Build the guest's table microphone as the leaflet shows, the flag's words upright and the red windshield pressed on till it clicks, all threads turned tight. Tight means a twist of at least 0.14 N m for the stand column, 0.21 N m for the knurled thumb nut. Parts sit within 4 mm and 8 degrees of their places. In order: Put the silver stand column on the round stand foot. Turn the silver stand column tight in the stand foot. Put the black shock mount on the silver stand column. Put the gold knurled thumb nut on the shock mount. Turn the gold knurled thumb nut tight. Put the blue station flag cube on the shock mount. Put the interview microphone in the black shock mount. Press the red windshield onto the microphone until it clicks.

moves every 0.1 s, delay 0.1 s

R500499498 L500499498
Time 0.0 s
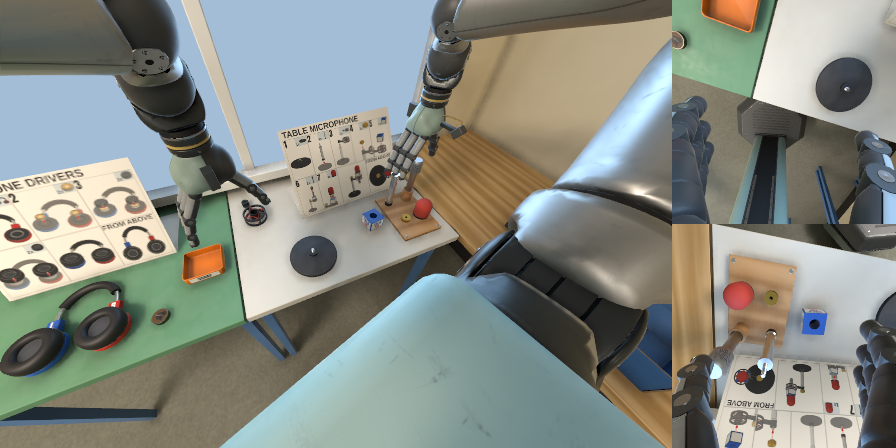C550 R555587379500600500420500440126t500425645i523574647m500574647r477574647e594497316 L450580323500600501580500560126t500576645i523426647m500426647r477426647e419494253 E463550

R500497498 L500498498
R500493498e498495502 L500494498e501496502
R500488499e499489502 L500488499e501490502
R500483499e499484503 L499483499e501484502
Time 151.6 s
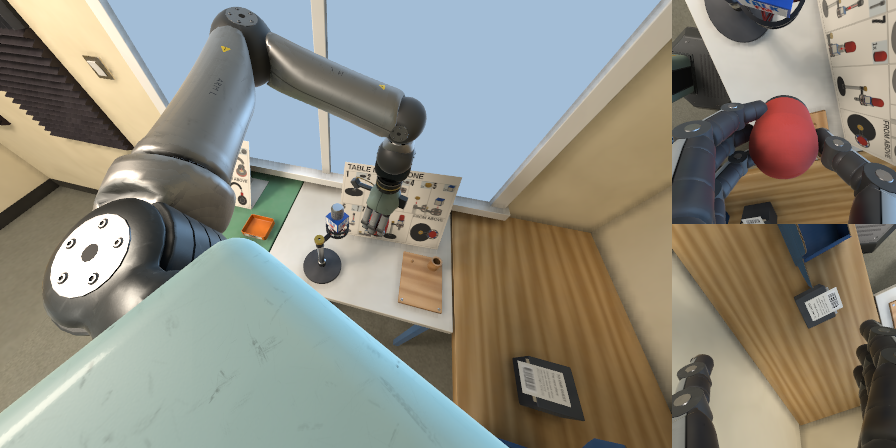C555 R661586217499600500421500561126t500425645i523574647m500574647r477574647e610495163 L531628344502600500557499582050t500534644i523477646m500467646r477478646e461531355 E538555

L455461521499496500500e451479489
L456465521499496500500e454482487
L459473519499496500500e461488487
L469487514500497501500
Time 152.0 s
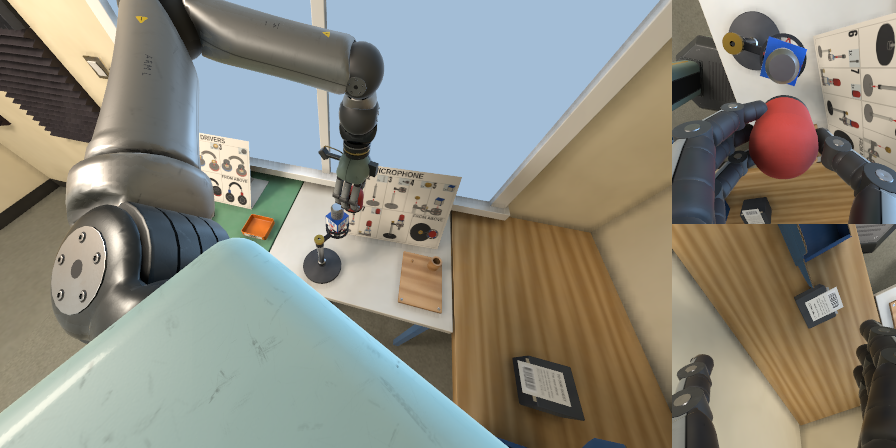C555 R661586217499600500421499561126t500425645i523574647m500574647r477574647e610495164 L512612353502600500552499586050t500534644i523477646m500467646r477478646e439521350 E538555

L482501507
L492504503
L498502501
hold
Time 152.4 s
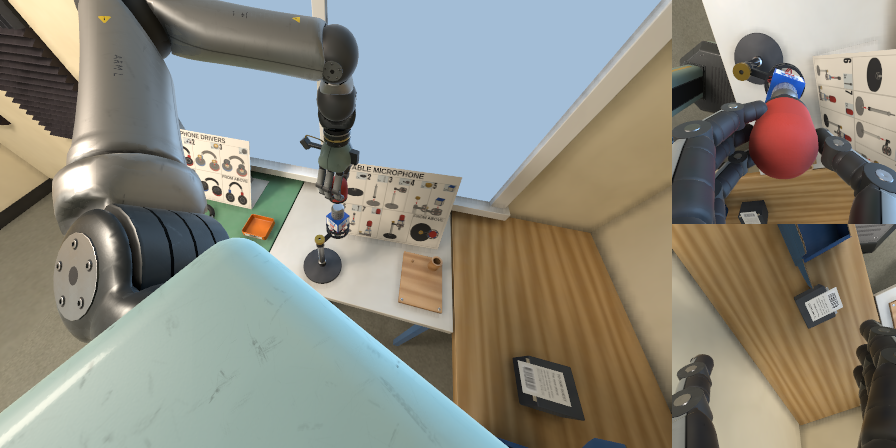C555 R661585217500600500421500561126t500425645i523574647m500574647r477574647e610495164 L503610358502600500549500587050t500534644i523477646m500467646r477478646e431521348 E538555

hold
hold
hold
L499508499
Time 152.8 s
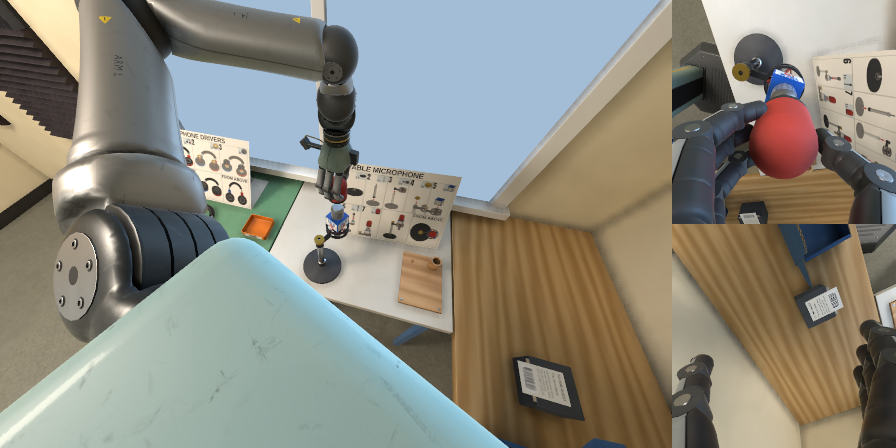C555 R661586217500600500421500561126t500425645i523574647m500574647r477574647e610495164 L503610358501600500549500587050t500534644i523477646m500467646r477478646e431521348 E538555

L499516499
L499520499
L499519499
L498518499
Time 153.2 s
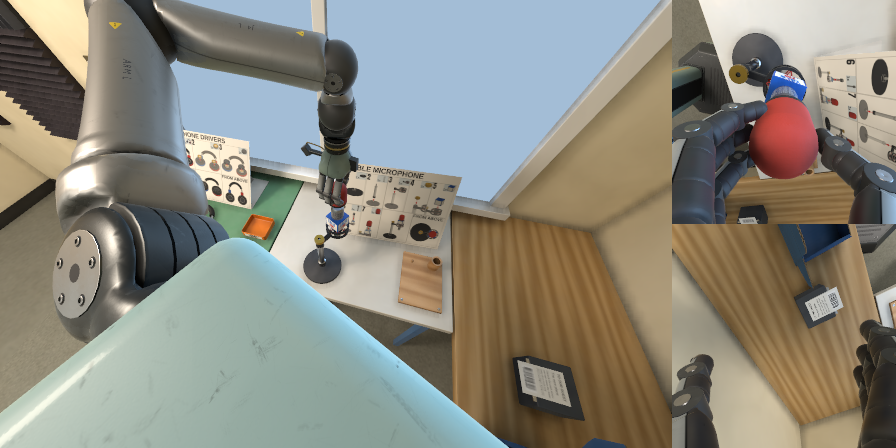C555 R661586217500600500421500561126t500425645i523574647m500574647r477574647e610495164 L503616357501600500549500587050t500534644i523477646m500467646r477478646e432524349 E538555

L498518498
L499518499
L499518499e505505503
L499517499e505505503
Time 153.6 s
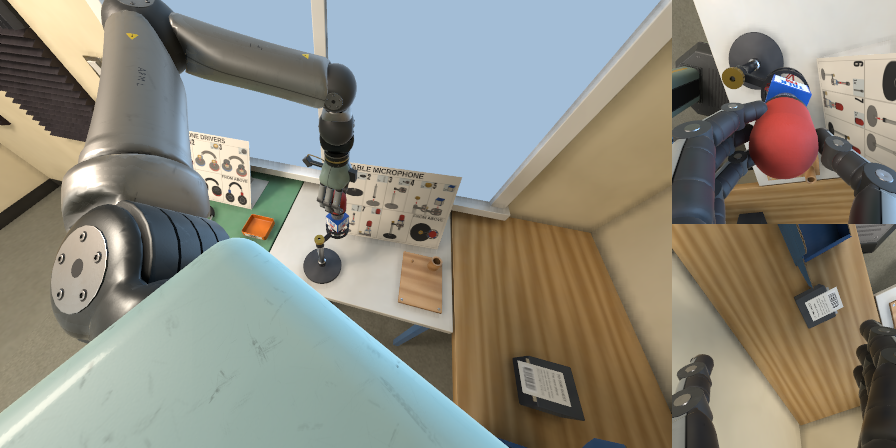C555 R661586217500600500421500561126t500425645i523574647m500574647r477574647e610495164 L503624357501600500549500587050t500534644i523477646m500467646r477478646e433527351 E538555

L499515500e504505503
L499509500
hold
hold
